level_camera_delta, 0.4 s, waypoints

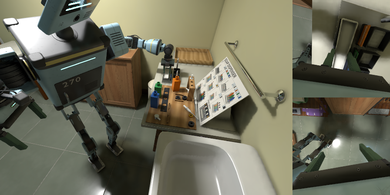R -374 360 275, 16 99 2, 8 1 -100, 110. L 179 623 1097, 1 100 2, 98 -1 -20, 39. Base. Camera 657, -1 64 77, 100 1 0

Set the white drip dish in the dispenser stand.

R500500500 L499504498498500500493 B500500500
